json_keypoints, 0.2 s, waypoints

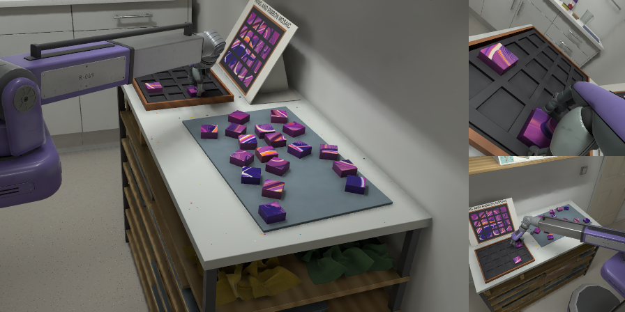R 702 491 35, 0 0 -100, 9 100 0, 48, tips 15 13 122, 24 77 123, 6 77 123, -8 28 65, -17 31 56. Base. Camera -4 -1182 827, 40 77 -50, 90 -43 5
{"arm": {"points": [702.3, 491.2, 155.0, 699.0, 456.6, 35.1, 705.5, 524.8, 34.9], "thumb": [15.5, 13.3, 122.2], "index": [23.8, 76.7, 123.2], "middle": [5.7, 76.9, 122.8], "ring": [-7.9, 28.2, 64.9], "little": [-16.7, 30.8, 56.0]}, "base": [0.0, 0.0, 0.000]}

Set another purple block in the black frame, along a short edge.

{"arm": {"points": [702.9, 490.7, 157.5, 699.3, 453.0, 37.7, 706.4, 527.6, 37.4], "thumb": [15.5, 8.3, 122.2], "index": [23.8, 81.7, 123.3], "middle": [5.7, 81.9, 122.8], "ring": [-7.9, 28.1, 65.9], "little": [-16.4, 30.9, 57.1]}}
